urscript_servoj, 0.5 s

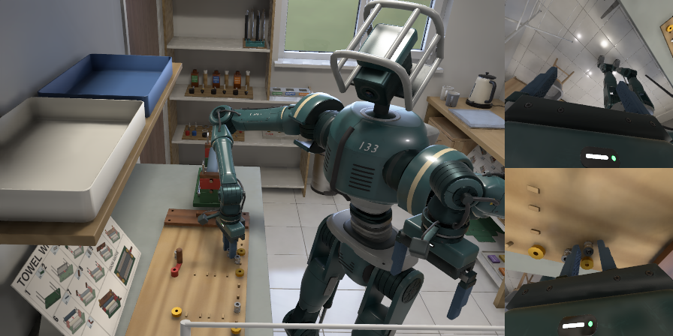R joints 73 58 -108 120 -116 68 73, 334 -231 29, -1 0 -100, -6 -100 0, 32. L joints 19 104 6 121 115 -103 33, 298 388 370, 0 0 -100, 0 -100 0, 110. Torso joints 486. Base. Camera 864 690 887, -48 -74 -47, -85 53 4
servoj([1.2710, 1.0058, -1.8913, 2.0980, -2.0223, 1.1790, 1.2661]) # right
rq_move(181) # right
servoj([0.3300, 1.8168, 0.0982, 2.1169, 2.0069, -1.8053, 0.5696]) # left
rq_move(0) # left
set_torso([0.486])
set_base([0.000, 0.000, 0.0000])

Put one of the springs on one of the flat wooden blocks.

servoj([1.2695, 1.0046, -1.8914, 2.0954, -2.0242, 1.1769, 1.2659]) # right
rq_move(255) # right
